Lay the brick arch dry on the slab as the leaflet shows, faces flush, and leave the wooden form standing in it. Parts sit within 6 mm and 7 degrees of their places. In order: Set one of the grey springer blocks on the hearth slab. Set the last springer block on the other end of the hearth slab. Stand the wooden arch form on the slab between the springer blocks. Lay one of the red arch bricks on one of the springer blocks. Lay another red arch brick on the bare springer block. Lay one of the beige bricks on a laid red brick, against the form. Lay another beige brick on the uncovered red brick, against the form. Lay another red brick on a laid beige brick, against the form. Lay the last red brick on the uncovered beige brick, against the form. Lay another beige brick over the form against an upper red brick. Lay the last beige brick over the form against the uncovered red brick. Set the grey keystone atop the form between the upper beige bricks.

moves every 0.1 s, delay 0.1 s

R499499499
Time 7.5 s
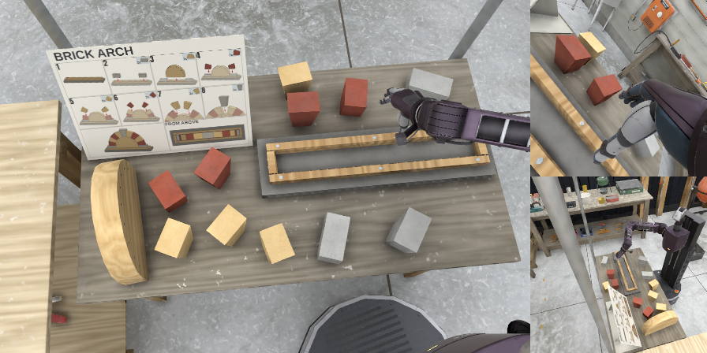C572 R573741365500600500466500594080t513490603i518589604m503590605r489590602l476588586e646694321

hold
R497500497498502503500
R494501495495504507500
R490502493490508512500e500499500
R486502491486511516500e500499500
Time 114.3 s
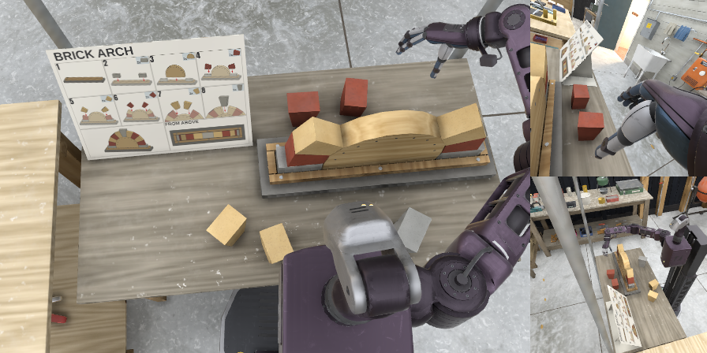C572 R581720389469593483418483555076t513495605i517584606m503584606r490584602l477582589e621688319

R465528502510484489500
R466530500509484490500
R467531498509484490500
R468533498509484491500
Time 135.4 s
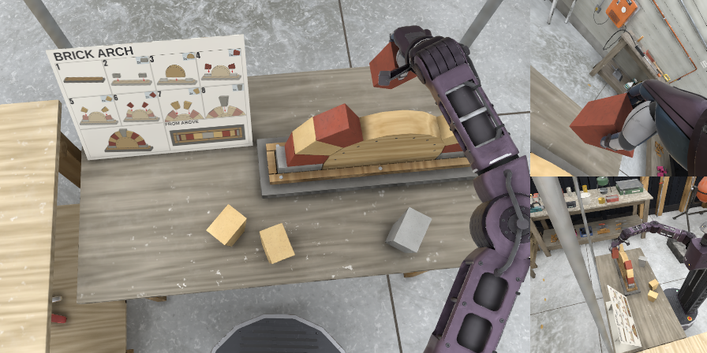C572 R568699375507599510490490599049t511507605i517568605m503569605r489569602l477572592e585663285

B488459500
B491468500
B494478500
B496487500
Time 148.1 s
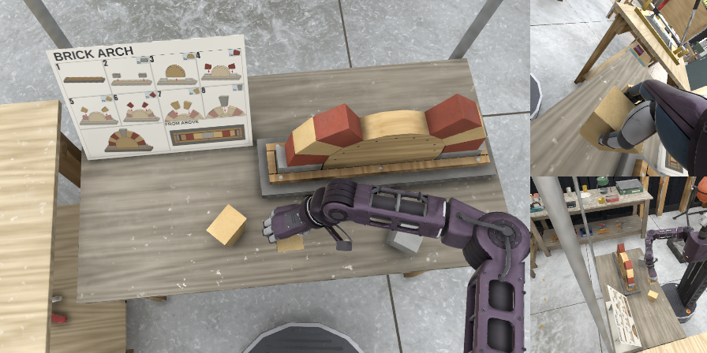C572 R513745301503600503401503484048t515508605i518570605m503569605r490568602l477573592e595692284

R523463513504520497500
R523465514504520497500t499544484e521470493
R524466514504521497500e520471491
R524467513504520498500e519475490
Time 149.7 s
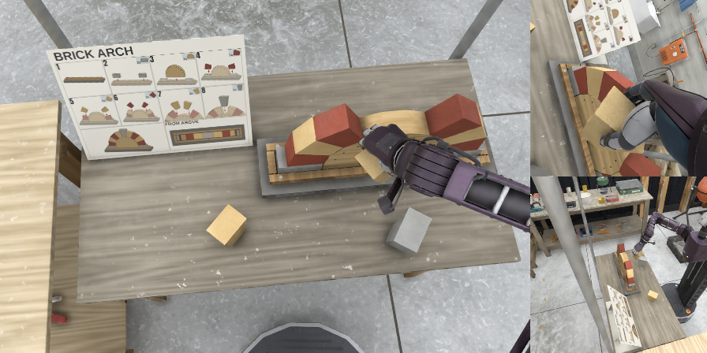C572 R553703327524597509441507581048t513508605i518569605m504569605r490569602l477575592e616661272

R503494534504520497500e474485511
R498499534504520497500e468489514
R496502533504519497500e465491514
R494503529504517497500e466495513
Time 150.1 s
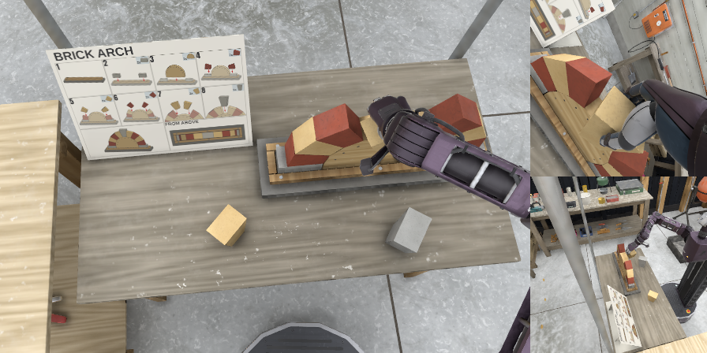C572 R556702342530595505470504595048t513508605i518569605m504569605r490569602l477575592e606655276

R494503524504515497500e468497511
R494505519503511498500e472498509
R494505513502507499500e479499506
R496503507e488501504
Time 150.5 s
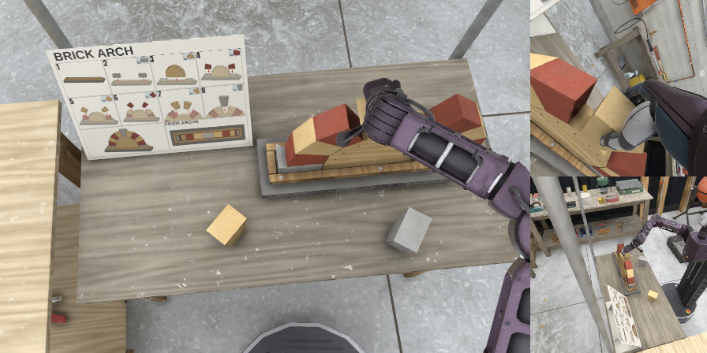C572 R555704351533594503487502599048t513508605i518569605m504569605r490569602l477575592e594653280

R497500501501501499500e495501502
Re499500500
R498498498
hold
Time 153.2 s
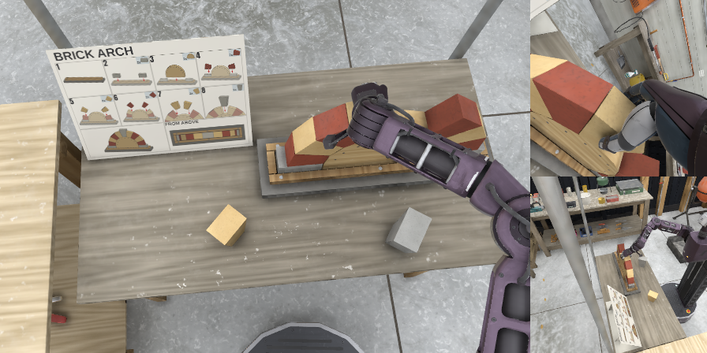C572 R551711353534594503488501599056t513504604i518573605m504573605r490572602l479575591e589657283

Rt500495500i500506500m500505500r500505500l498506498
Rt500500501i500499500l499502499
R497494499t500498501i500501500m500502500r500504500l499505498
R494485498t500498500
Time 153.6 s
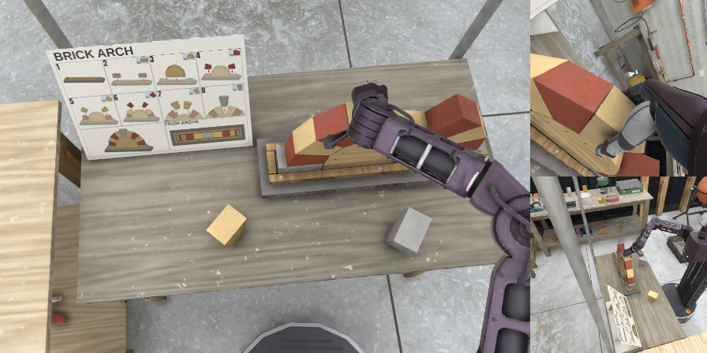C572 R551711353534594503488501599070t513497604i518580606m504580606r490580603l477580590e589657283

R489477497
R485474496e489486497
R478480492499496501500e488487498
R468490487499492504500
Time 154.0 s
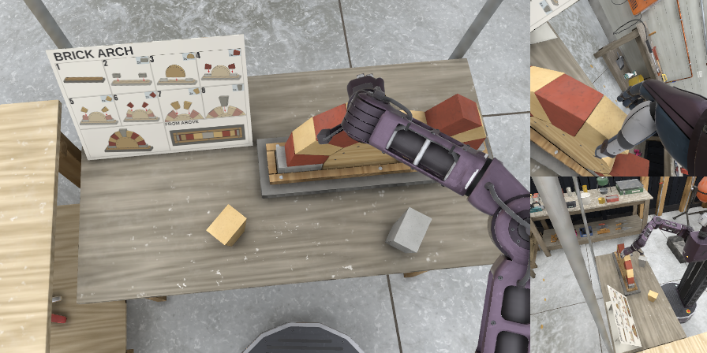C572 R547702352534594503488501599076t513495604i518583605m504583606r490584603l477584588e586653282

R458501481498487506500
R452510476498485507500
R451517473498484506500
R453522471498484506500e490509505
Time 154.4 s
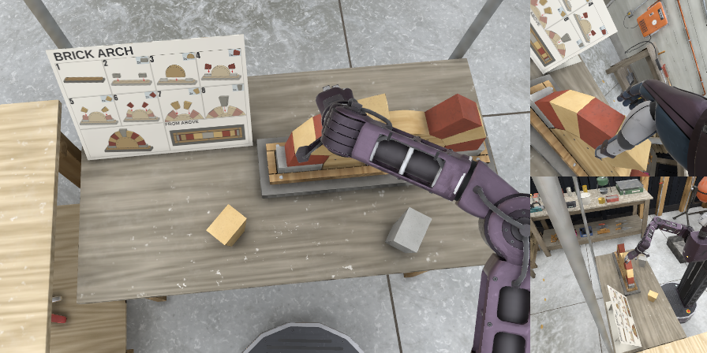C572 R530704345526596506470502595076t513495604i518583605m504583606r490584603l477584588e583653283

R456528470497485507500e491511505
R459531470497485507500
R460534470497485506500
R461534470497486506500
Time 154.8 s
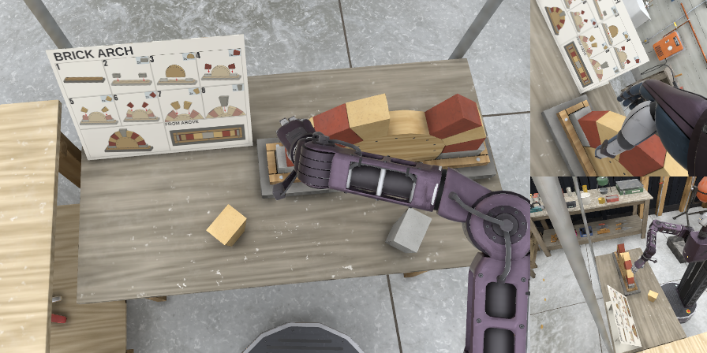C572 R515714335517598507453502588076t513495604i518583605m504583606r490584603l477584588e580657285

R461534470497487505500
R462534470496487505500
R461535470496487505500e480523504
R462534470497488505500
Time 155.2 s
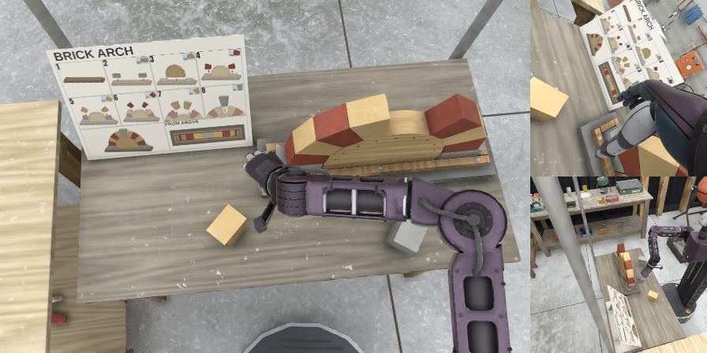C572 R499728323509599506437502578076t513495604i518583605m504583606r490584603l477584588e574666287

R463534471497489505500
R465534472496489504500
R470530477497491503500
R478524483498495502500e491547497
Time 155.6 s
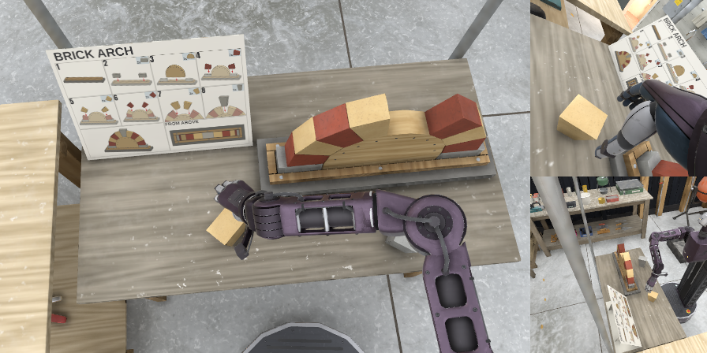C572 R482743311502600501424501565076t513495604i518583605m504583606r490584603l477584588e565677288

R487517489499498502500e498543497
Re501523498
hold
R499499499
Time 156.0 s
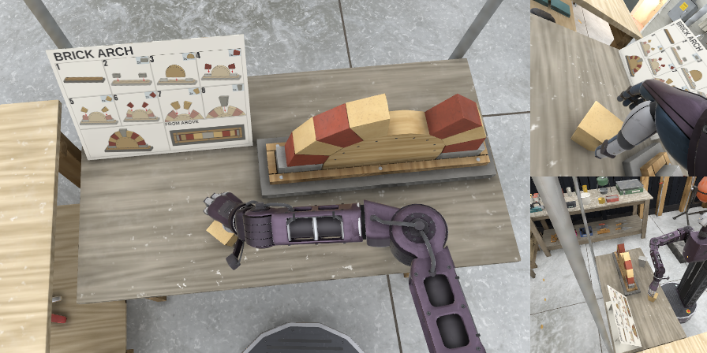C572 R478749307500600499422501563076t513495604i518583605m504583606r490584603l477584588e562690287

hold
R499501499
R499507499501499500500e501512498
R499515499e501522496
R499521499e501529494
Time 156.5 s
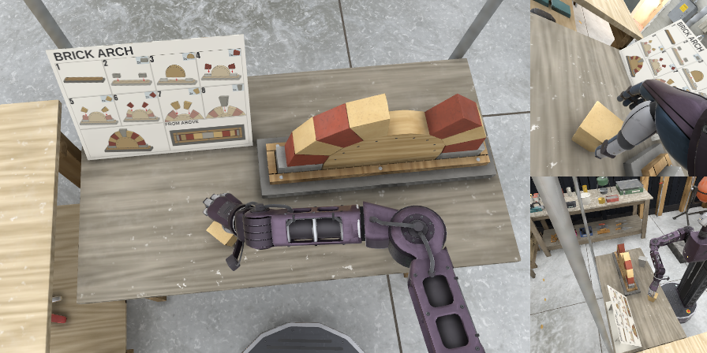C572 R477751307500600500422500562076t513495604i518583605m504583606r490584603l477584588e562692287

R500524499t500505500i499496500m500496500r500496500l500496502e500530493
R500523499t500513502i499495501m500498500e500529492
R500520499t500504500i500497500m500496500e501527491
R500516499t500514501i500493501m500496500r500498500e500522492
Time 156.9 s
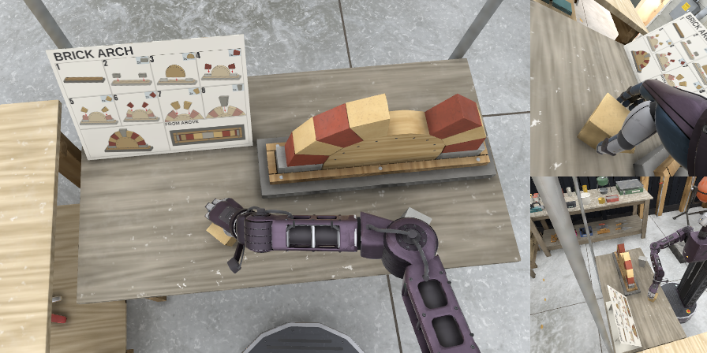C572 R477760307500600500422500562065t513502605i517579606m504581606r490581603l477581590e562703284

R500512499t500497499i500500499m500498500e499515494
Re499508497
R499502499t500492499
Rt500496500
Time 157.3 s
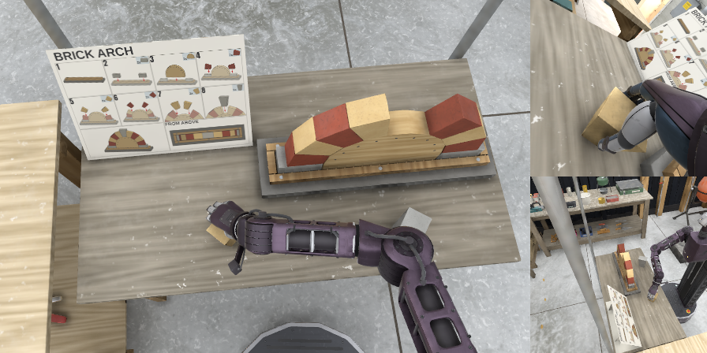C572 R477764307500600500422500562062t513503605i517577605m504578606r490579602l477580590e562710282

Rt500505500i500494500m500495500r500496500l500496502
Rt500505500
Rt500504500i500494500r500496500l500496501
Rt500504500i500494500m500495500r500496500l500501499
Rt500504500i500494500m500495500r500496500l500502499
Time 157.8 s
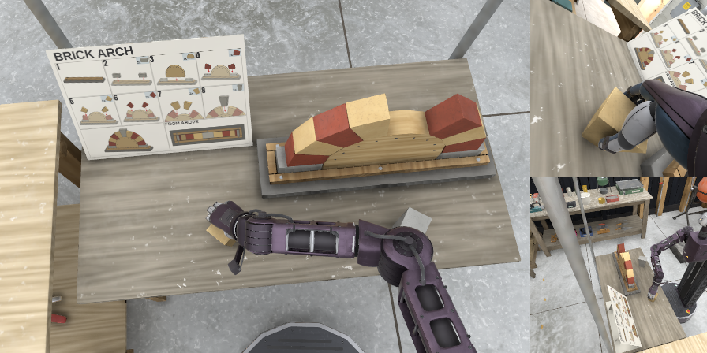C572 R477764307500600500422500562056t513504605i517573605m504574606r490576602l477577591e562710282

Ri500499500m500495500r500496500
Rt500499500i500499500m500500499r500493500l500498501
Rt501516499i500491500m500496499l500494502
Rt502533493i500481498m500491498r500496499
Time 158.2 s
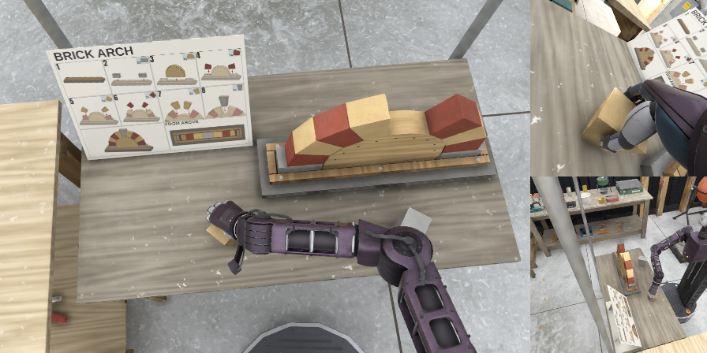C572 R477764307500600500422500562053t513506605i517571605m504572605r490570603l477577591e562710282

Rt504545486i500476496m500487498r500495499l500496501
Rr500494499
Rt504544484i499474494m500486497
Rl500498500
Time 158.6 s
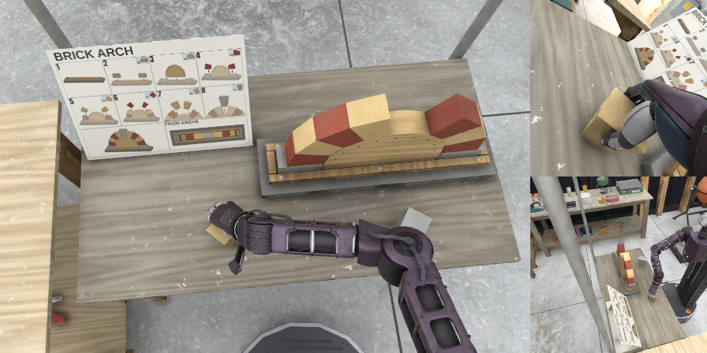C572 R477764307500600500422500562049t513509605i518570605m504570605r490570602l477573592e562710282

hold
Rt503543485
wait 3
R500500500
hold
hold
R500495500
R501489500
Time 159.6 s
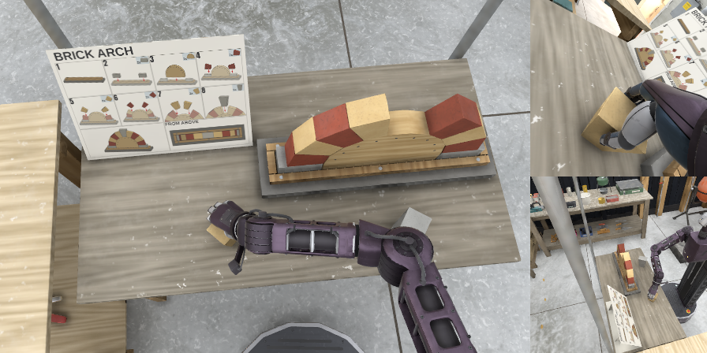C572 R477764307500600500422500562048t513509605i517570605m503570605r489570602l477572592e562710282

R503480500t501543484l500498500
R508473499
R519468499
R530467499l500498500
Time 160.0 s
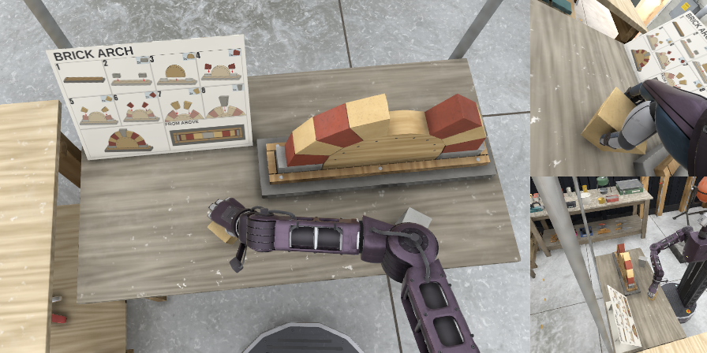C572 R479758307500600500422500562048t513509605i517570605m503570605r489570602l477570592e564707283

R540467500e541481506
R546466500e546478504
R550464500r501493499l500497500e549475501
R551465501e550478496
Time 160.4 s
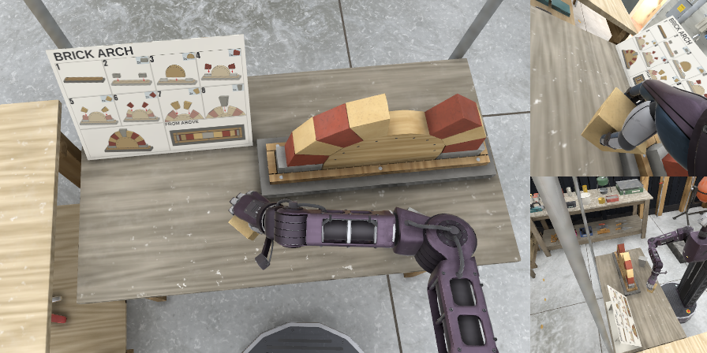C572 R493746308500600501422499562048t513509604i517570605m503570605r489570602l477570591e579700285

R551465503499503501500e549479492
R551467505497506503500e551482487
R552467507496509505500e550483483
R552467510496510506500e547483480
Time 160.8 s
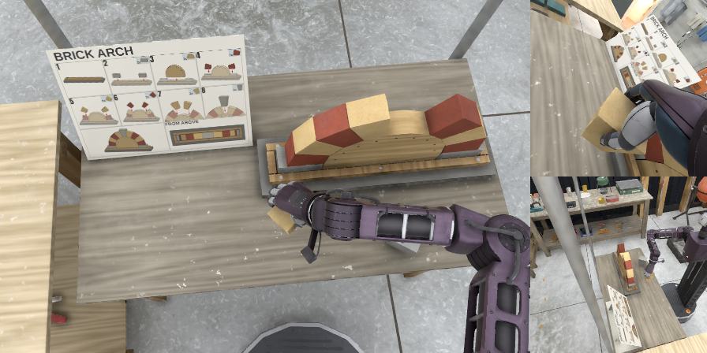C572 R514733309498600499424499565048t513509604i517570605m503570605r490570602l477569591e599692282

R552468512496511506500e545484477
R551468513496512506500e541486475
R551468514496512505500e536486475
R551469515496512505500t500544484l500497501e532485475
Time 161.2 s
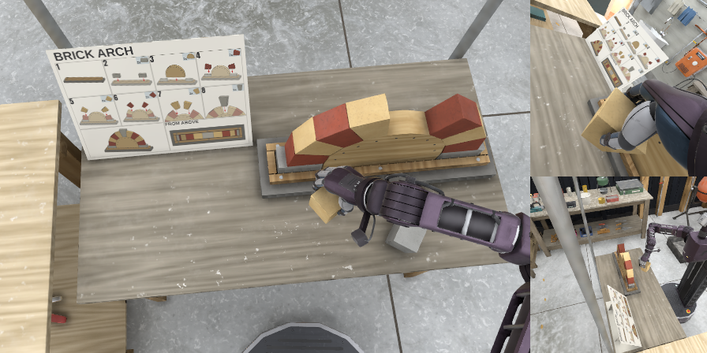C572 R534721313488599495435496576048t513509604i517570605m503570605r490570602l477569591e617686273

R550471517497513505500
R550470519497513505500
R549472522497513504500t501544485l500498500
R548473525497514504500
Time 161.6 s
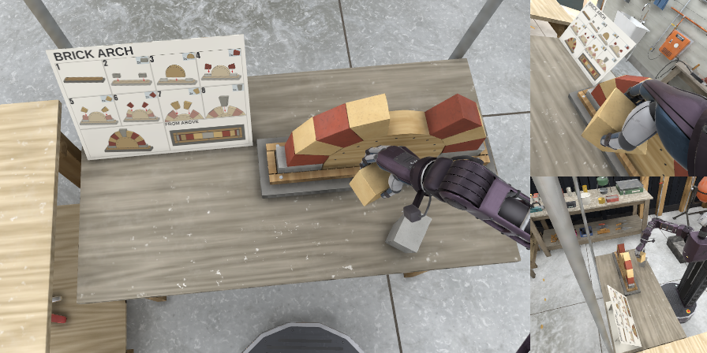C572 R552711319481598493448496585048t512509604i517570605m503570605r490570602l477570592e629682264

R546477530497514504500
R542481535497514504500
R533488542498514503500
R523495547498514503500
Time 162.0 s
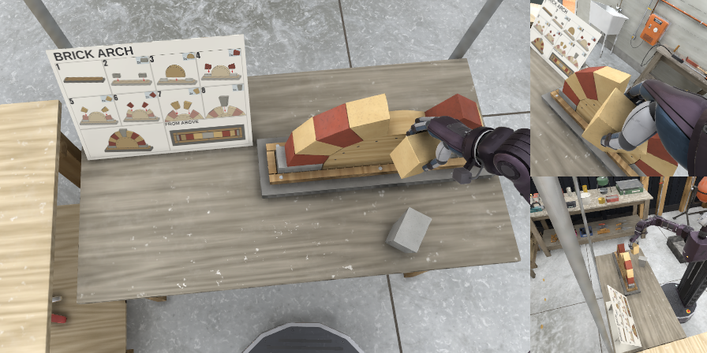C572 R573701332472596492467498594048t512508604i517570605m503570605r490570602l477570591e631679261

R513503545499513502500e479497521
R508506540499511502500e479499519
R506507530500509501500e483500515
R505507521500507500500e487502510
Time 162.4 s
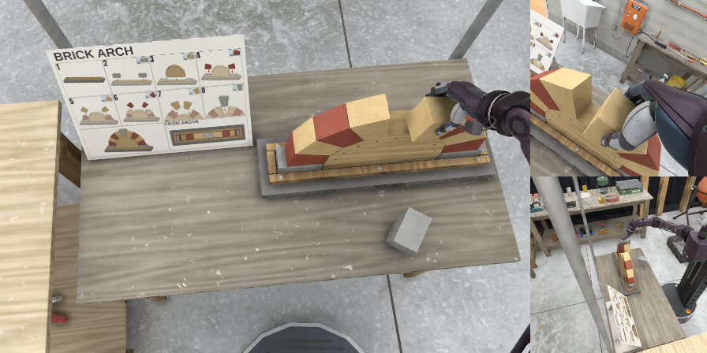C572 R581701348468594494482500598048t511509604i517570605m503570605r490570602l477570591e624678268

R502504510e493502505
Re497502502
R498498499
Rt503544485r501494500l499497501
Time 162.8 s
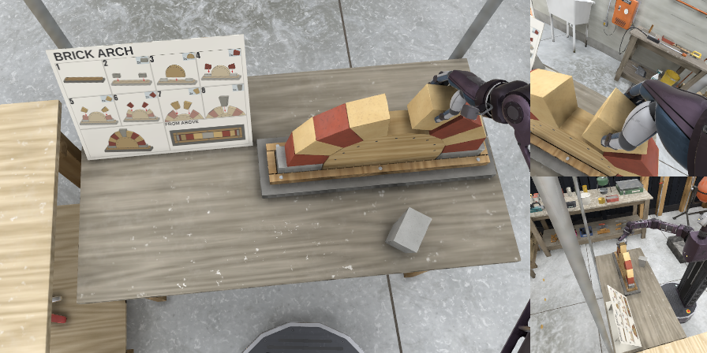C572 R583704356466594496490500599048t511508604i517570605m503570605r490570602l477570591e620679271

hold
hold
hold
R498497498r500494499l500498500
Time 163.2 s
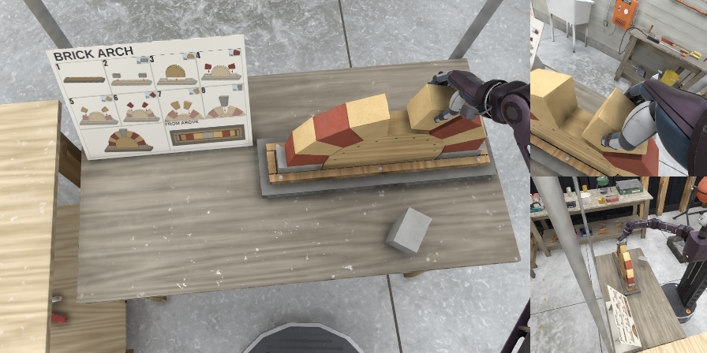C572 R583704356467594497489500599048t512509604i517570605m503570605r490570602l476570592e620679271

hold
hold
hold
R500501498
R501506498501500501500
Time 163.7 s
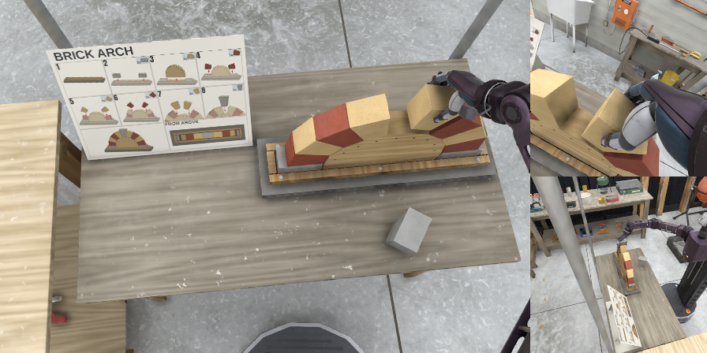C572 R582704355467594497489500599048t512509604i517570605m503570605r489570602l476570592e620679271

R503509499
R503508499
R502507499
R501504499
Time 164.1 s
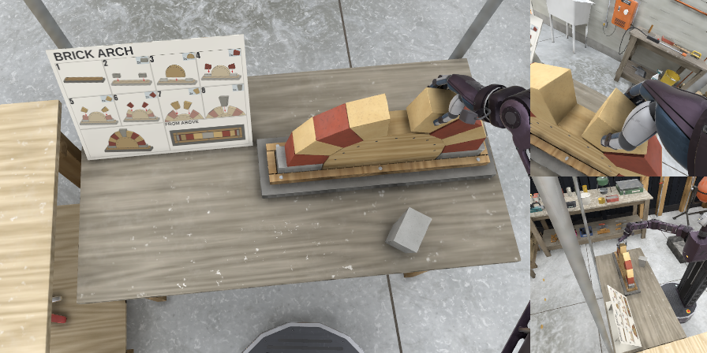C572 R584708356466594497490499599048t512509604i517570605m503570605r489570602l476570592e621682271

hold
R500498498
hold
hold
hold
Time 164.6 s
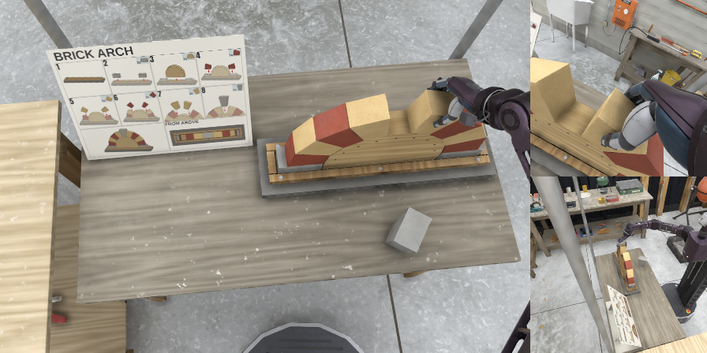C572 R584710356466594497489499599048t512509604i517570605m503570605r489570602l476570592e621683270

hold
R499499499t502534492i501480497m501490499r501495500
Rt500512499i500493500m500496500r500498500l500499500
Rt500499500i500501500m500501500r500501500l500501500
Rt500497500i499503500m500503500r500503500l500503500
Rt500496500i500505500m500505500r500506500l499506500
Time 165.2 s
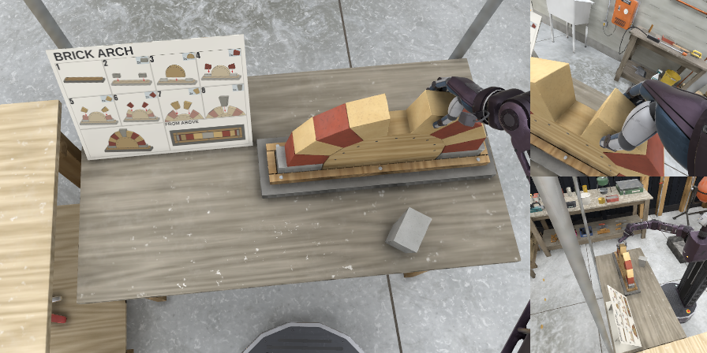C572 R584710356466594497489499599052t512506604i517571605m503571605r489571602l476571592e621683270

Rt500487499i500513500m500514500r500513500l500510498
Rt500491500i501511500m500510500r500508500
R499500499t500496500i501503500m500503500r500503500
Rt501502500i501497500l500501500
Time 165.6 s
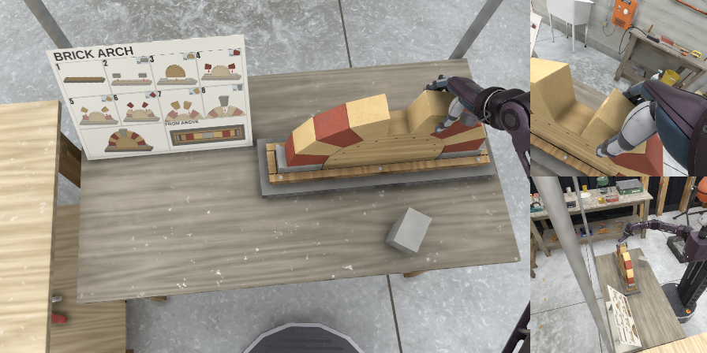C572 R584710356466594497489499599074t512496604i517583606m503583606r489581602l476581590e621683270

Rt501503500m500497500r500498500
Rt500502500l500499500
hold
R499498499t500496500i500504500m500504500r500504500l500503498
R502490499t500496500l500502499
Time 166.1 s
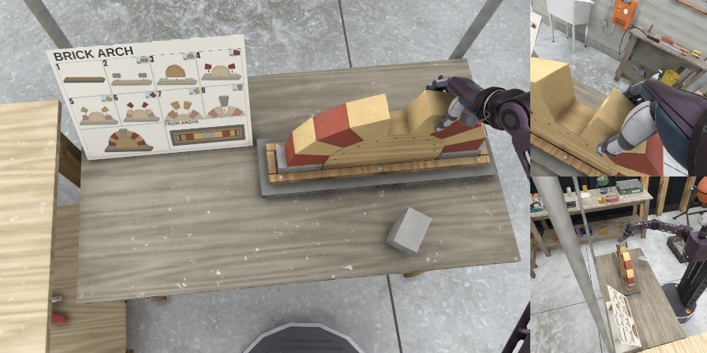C572 R584710356466594497489499599068t512499604i518579606m503580606r489579602l477580590e621683270

R506481499
R509473497
R510471492500498499500e504484496
R510473479501493496500e514487486
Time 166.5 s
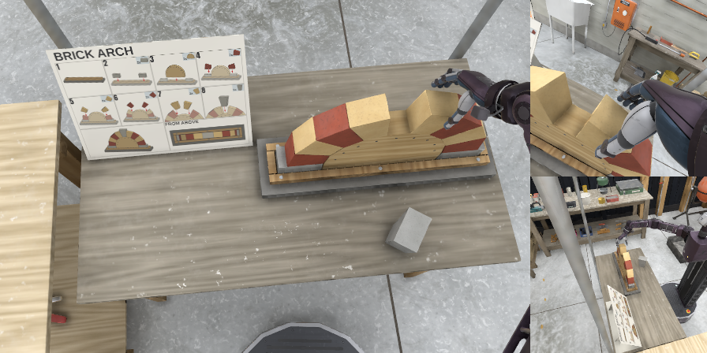C572 R587702355466594497489499599076t512495604i518583606m503583606r489583602l477582589e621680270

R510479465503488494500e523491479
R508488453504484493500
R505498447503482493500
R498512447503481493500
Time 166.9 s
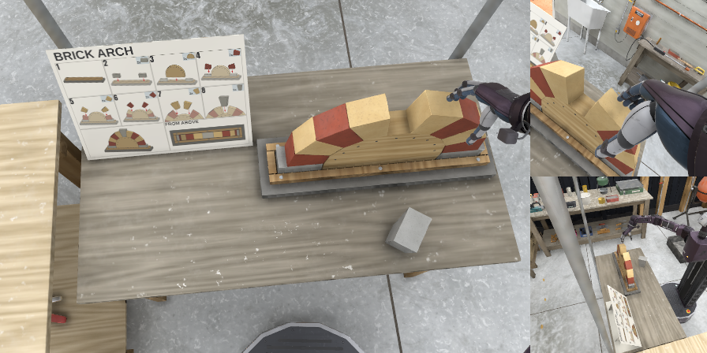C572 R591696341474597496473496596076t512495604i518583606m503583606r489583602l477582589e629676263

R492524451503480494500
R488534457503480494500
R487539461502480494500
R486542464502481494500
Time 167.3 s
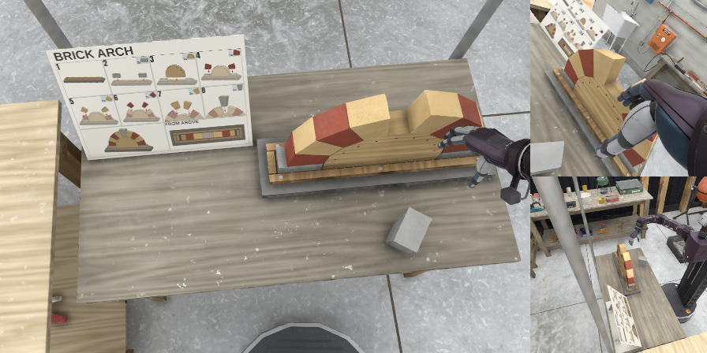C572 R589706323484599496448495586076t512495604i518583606m503583606r489583602l477582589e639681250

R485544466503481494500
R486545470503481495500
R487546473503480495500e505509488
R488546477503481495500
